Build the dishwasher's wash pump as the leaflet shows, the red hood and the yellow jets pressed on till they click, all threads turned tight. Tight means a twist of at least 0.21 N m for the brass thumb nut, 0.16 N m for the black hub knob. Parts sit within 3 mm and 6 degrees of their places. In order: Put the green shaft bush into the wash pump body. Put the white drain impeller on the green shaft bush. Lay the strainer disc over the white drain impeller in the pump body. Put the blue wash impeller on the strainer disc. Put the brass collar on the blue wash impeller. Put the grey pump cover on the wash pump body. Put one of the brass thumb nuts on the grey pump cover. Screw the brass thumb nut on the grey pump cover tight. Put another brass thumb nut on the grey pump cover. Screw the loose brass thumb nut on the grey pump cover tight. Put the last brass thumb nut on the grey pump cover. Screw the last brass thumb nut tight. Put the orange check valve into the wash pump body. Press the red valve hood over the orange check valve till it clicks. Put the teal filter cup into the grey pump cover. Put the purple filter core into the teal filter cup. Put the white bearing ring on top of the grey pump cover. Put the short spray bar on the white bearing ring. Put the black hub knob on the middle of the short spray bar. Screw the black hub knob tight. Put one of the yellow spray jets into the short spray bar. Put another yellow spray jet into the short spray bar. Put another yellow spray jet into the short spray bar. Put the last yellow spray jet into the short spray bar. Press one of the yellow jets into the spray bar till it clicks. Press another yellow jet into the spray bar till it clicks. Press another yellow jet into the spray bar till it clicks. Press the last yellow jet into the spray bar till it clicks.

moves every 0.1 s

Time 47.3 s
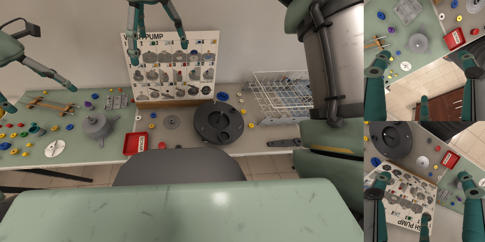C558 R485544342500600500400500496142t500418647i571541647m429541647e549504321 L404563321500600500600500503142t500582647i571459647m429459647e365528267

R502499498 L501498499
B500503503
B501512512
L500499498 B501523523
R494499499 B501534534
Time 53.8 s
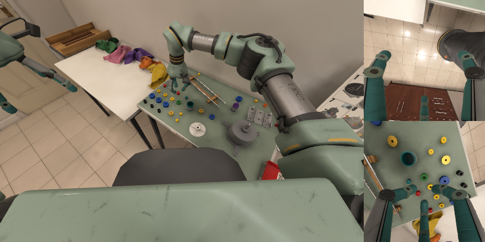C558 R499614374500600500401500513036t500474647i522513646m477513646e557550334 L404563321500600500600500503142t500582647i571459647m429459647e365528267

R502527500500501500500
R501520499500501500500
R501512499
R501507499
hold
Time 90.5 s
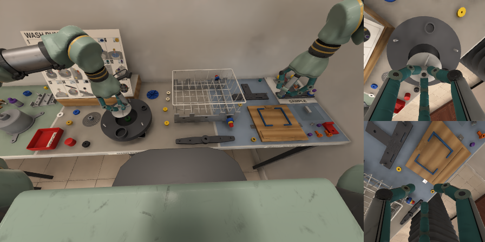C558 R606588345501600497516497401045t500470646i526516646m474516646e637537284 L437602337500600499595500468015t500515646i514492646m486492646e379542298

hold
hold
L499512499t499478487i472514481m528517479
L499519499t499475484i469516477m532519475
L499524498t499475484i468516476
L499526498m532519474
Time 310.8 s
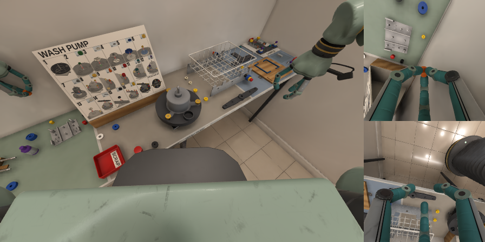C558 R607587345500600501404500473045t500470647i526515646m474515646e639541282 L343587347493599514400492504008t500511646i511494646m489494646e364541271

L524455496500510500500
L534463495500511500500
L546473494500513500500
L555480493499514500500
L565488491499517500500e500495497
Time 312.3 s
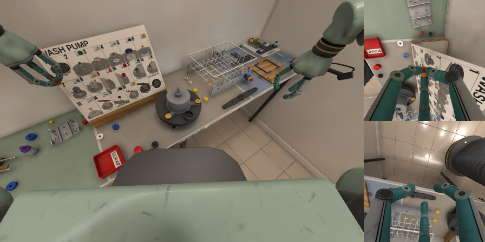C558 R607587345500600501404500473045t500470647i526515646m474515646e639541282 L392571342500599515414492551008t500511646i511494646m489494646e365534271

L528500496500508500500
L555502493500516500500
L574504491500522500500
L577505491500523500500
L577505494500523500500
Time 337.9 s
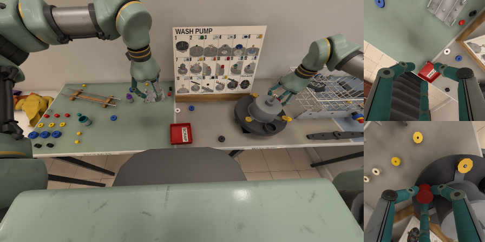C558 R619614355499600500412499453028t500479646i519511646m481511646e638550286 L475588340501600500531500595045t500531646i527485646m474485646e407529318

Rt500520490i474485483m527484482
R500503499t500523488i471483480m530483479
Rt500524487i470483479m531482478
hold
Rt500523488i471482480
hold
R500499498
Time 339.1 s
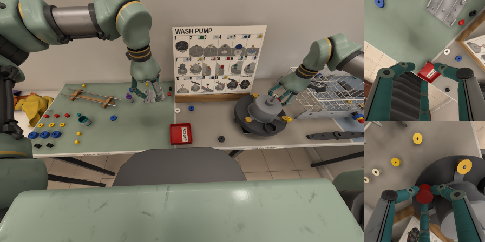C558 R619614354499600500412499453028t500479646i519511646m481511646e637550285 L475588340500600500531500595045t500531646i527485646m474485646e407529317

R499502498
R499503498
hold
hold
hold
R499502498
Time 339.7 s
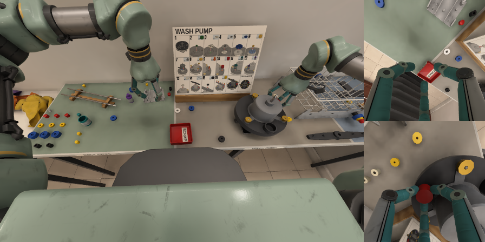C558 R619615354499600500412499453028t500478646i519510646m481511646e638551285 L475588340500600500531500595045t500531646i527485646m474485646e407529317

R499506498t500518491i478488487
R499510499t500521489i475486484m526486483
R499511498t500523488i472484482m529484481
R499514498t500525487i469482479m532482478
R499516498t500525486
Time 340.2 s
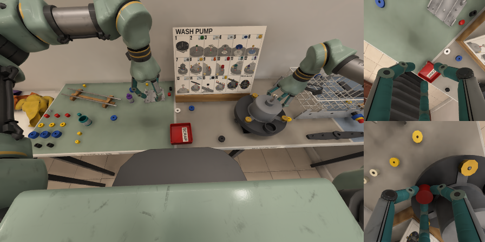C558 R620617355499600501412500453027t500479646i519510645m481511645e638552286 L475588340501600500531500595045t500531646i527485646m474485646e408529318

R499516498t500526486i469483479m531482479
R500515498
R500510498
R500506498
R500502498
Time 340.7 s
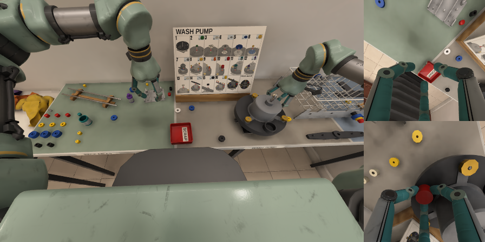C558 R620617355499600501412499453027t500479646i519510645m481510645e638552287 L475588341501600500531500595045t500531646i527485646m474485646e408529319

R500499498
R499498497
hold
R499499498
hold
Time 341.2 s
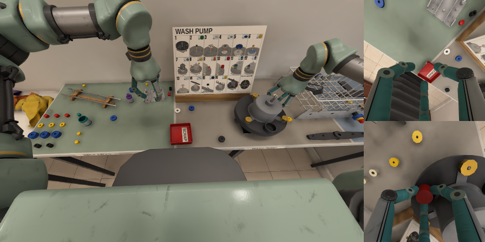C558 R619616354499600500412499453027t500479646i519510645m481510645e638551285 L475588340500600500531500595045t500531646i527485646m474485646e407529317

hold
R499499498t500520490i476487486m525486485 L489502498500498500500t500502500i501499500m498499500
R499498498t500507497i491495496m509495496 L477505498500495500500
R499497498t500499500i501500500m499500500 L458511498500491500500
R499494498t500498500i502501500m499501500 L444514497500487500500
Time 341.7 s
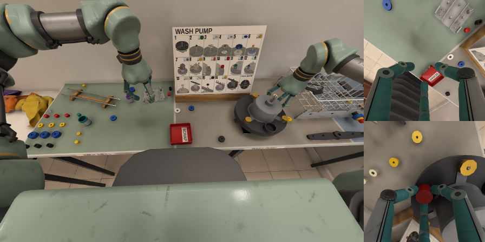C558 R619616354499600500412499453031t500477646i520511645m479511646e637551285 L465591340500600500524500597048t500533646i528484646m472484646e401531314

R499485498t500497500i502501500m498501500 L433517496500483500500
R498473498500500499500t500497500i503502500m498502500 L430518496500480500500
R495458496t500494500i505503501m496503500 L429519496500478500500
R491446493i504503501 L429519497500477500500
R485439488i503503501e499474498 L428519497500476500500
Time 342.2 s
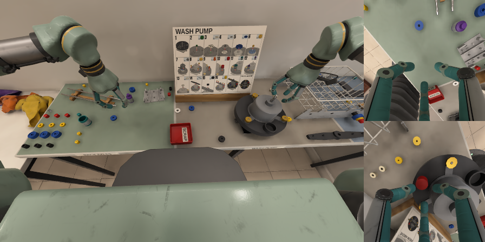C558 R618603353499600500412500453042t500470646i525514646m475514646e638546285 L436599339501600500494500600049t500533646i528484646m472484646e379538297

R480439484 L428519497500476501500
R477446482 L428519497500476501500
R477455482 L429519497500476501500
R481468485i501500500 L429518497500477500500
R486478489 L431518497500479501500
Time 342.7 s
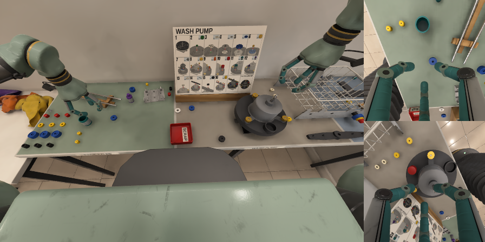C558 R608579346500600500412500453045t500469646i526515646m474515646e638537283 L400608338501600500454501589049t500533646i528484646m472484646e366545278

R493488493 L436517498500483501500
L445515498500486501500
L459510498501490501500
R500500499 L474506498501494501500
L486502499
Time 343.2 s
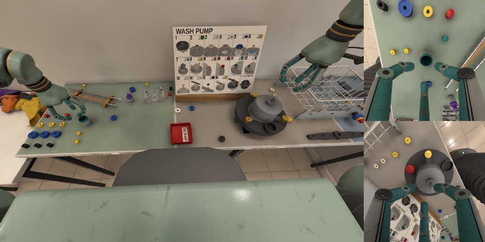C558 R607577345500600500412500453045t500469646i527515647m474515646e638535283 L379614338500600500439500579049t500533646i528484646m472484646e363548269

L493500499500499500500
L497499499
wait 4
R501499499 L501499499
R502499499 L502499499
hold
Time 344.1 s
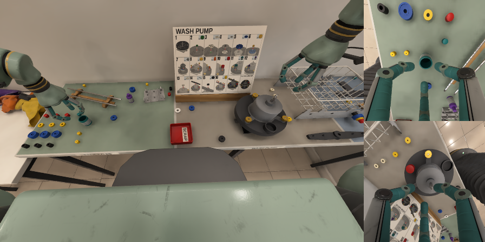C558 R607577345500600500412500453045t500469646i527515647m474515646e638535283 L378615338500600500438500579049t500533646i528484646m472484646e362549269

hold
hold
L501508500
L502518501
L502527501
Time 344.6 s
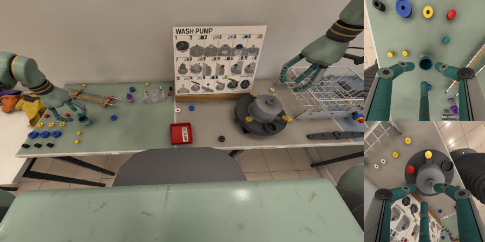C558 R607577345500600500412500453045t500469646i527515647m474515646e638535283 L379619338500600500439500579049t500533646i528484646m472484646e363550270

L501529501
L501525500
L501519499e502504506
R500499498 L501511499
L500506499
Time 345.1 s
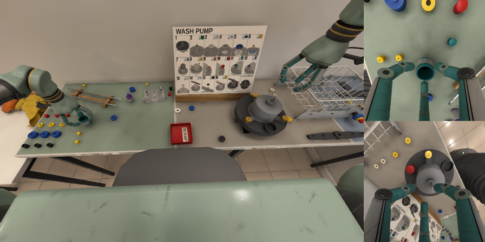C558 R607578345500600500412500453045t500469646i527515647m474515646e638535283 L379629339500600500439500579049t500533646i528484646m472484646e363553272

hold
hold
hold
L500489498
L500479498
L499470498
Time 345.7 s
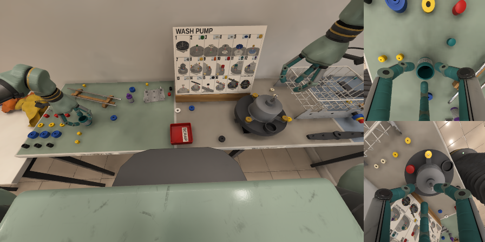C558 R607578345500600500412500453045t500469646i527515647m474515646e638535283 L379626339500600500439500579049t500533646i528484646m472484646e363552271

L499468497
L499472497
L500478497
L500486498
L500491499
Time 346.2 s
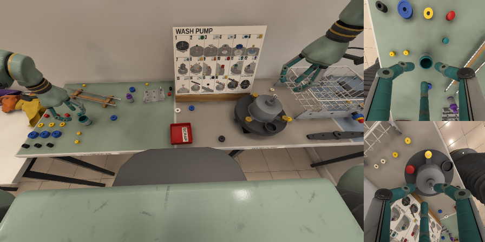C558 R607578345500600500412500453045t500469646i527515647m474515646e638535283 L378615338500600500439500579049t500533646i528484646m472484646e362548269

hold
hold
hold
L500508500
L500518501
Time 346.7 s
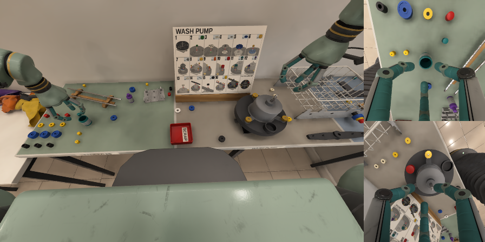C558 R607578345500600500412500453045t500469646i527515647m474515646e638535283 L378616338500600500439500579049t500533646i528484646m472484646e362548269

L500527501
L500528501
L501524500
L501518500
L501511499
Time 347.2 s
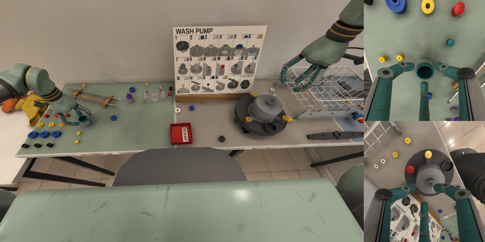C558 R607578345500600500412500453045t500469646i527515647m474515646e638535283 L378628339500600500439500579049t500533646i528484646m472484646e363552271

L500506499
hold
hold
hold
L500490498
L500480498
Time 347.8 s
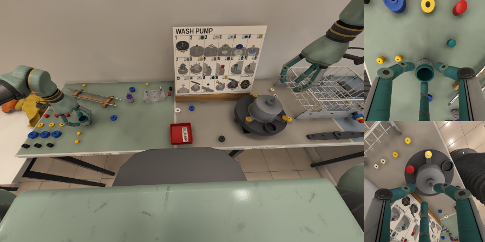C558 R607578345500600500412500453045t500469646i527515647m474515646e638535283 L378628339500600500439500579049t500533646i528484646m472484646e363553271

L500471497
L501468497
L501472497
L500479498
L500487498
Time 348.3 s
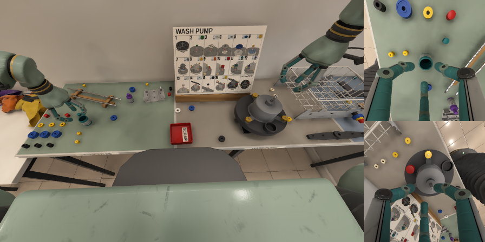C558 R607578345500600500412500453045t500469646i527515647m474515646e638535283 L378616338500600500439500579049t500533646i528484646m472484646e362549269

L500492498
R500499499 L500495499
hold
hold
hold
L500509500
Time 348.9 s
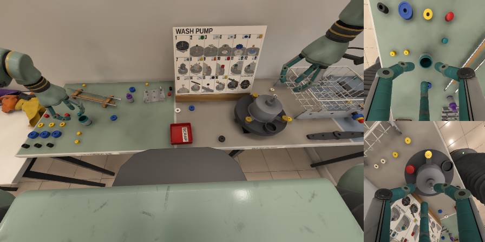C558 R607578345500600500412500453045t500469646i527515647m474515646e638535283 L378614338500600500439500579049t500533646i528484646m472484646e362549269

L500518501
L500527501
L501528501e502506508
L501525501
L500518500
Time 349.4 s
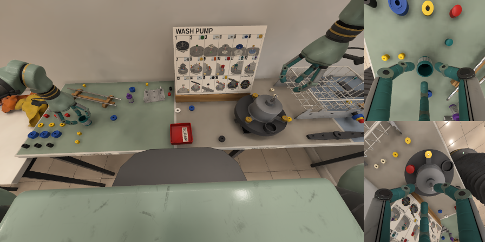C558 R607578345500600500412500453045t500469646i527515647m474515646e638535283 L378626339500600500439500579049t500533646i528484646m472484646e363551271

L500511499
L500506499
hold
hold
hold
L500500499t500496500i497502500m503502500
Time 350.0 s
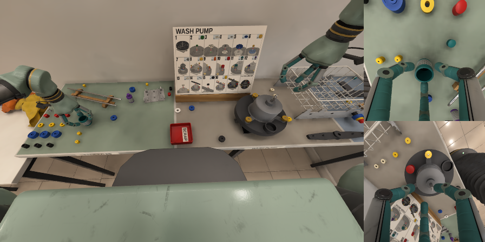C558 R607578345500600500412500453045t500469646i527515647m474515646e638535283 L378629339500600500439500579049t500533646i528484646m472484646e364553272

L500501499t500495500i496502500m504502500
Li496502500m504502500
Lt500495500i496502500m504502500
Lt500495500i496502500m504503500
L501497498t500495500i496502500m504503500
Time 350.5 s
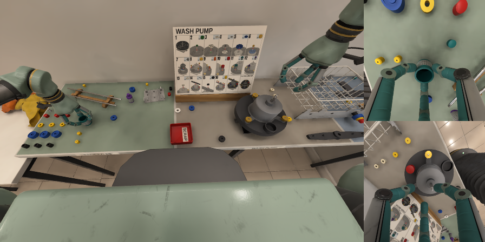C558 R607578345500600500412500453045t500469646i527515647m474515646e638535283 L378630339500600500439500579037t500526647i523486647m477486647e364553272

L501488498t500498499i496502499m504502499
L502477498t500493497i490506496m510506496
L508465499500501500500t500488495i484510492m516509492
L516459497500503500500t500487495i484510492m516509492
L528458496500509500500
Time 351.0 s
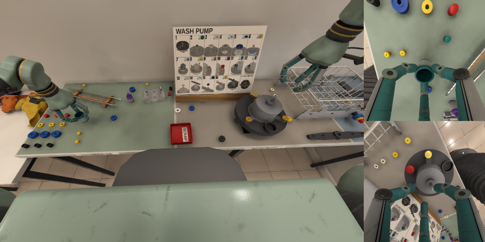C558 R607578345500600500412500453045t500469646i527515647m474515646e638535283 L381619339500600500440500580034t500525646i522487646m478487646e363549271

L540462494500515500500
L552468493500521500500
L562475492500525500500
L568482491499529500500
L572487491499532500500
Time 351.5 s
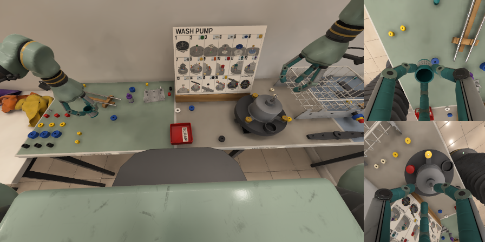C558 R607578345500600500412500453045t500469646i527515647m474515646e638535283 L405606336500600500469500595034t500525646i522488646m479487646e366544277

L574490490499534500500e522489540
L574492490500535499500e527488543
L574492490500536499500
L573492490500536499500
L574492490500535500500
